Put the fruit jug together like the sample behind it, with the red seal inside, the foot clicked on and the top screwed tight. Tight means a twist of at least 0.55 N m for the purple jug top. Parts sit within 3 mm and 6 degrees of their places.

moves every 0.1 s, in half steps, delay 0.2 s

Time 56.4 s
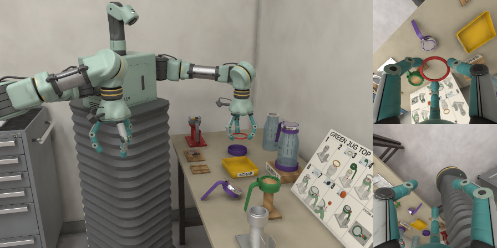C519 R450588471500600500443500582078t500453646i541524646m460524646e383548458 L556605551499600500487499599058t500537647i532482646m467481646e559559622

L569492631501464498500
L565496637500464500500
L562498640500462500500
L562498640500462500500
L563498638500462500500
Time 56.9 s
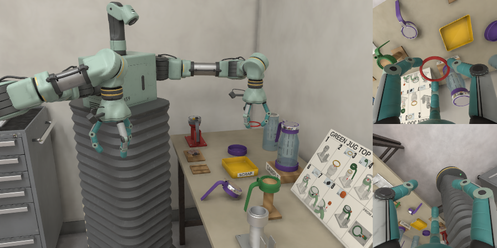C519 R450588471500600500443500582078t500453646i541524646m460524646e383548458 L571602575500600500462500592058t500537647i532482646m467481646e558558646

L563498638500462500500
L563498638501462498500
L563498638501462498500
L563498638501462498500
L563498638502464501500
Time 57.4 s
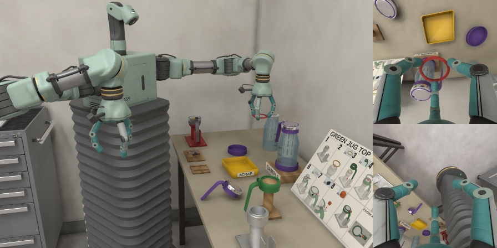C519 R450588471500600500443500582078t500453646i541524646m460524646e383548458 L583602600500600500441500581058t500537647i532482646m467481646e554558663

L561496637502464501500
L561496637500462500500
L561496637501462498500m514508496
L561498637501462498500
L563498638501464498500
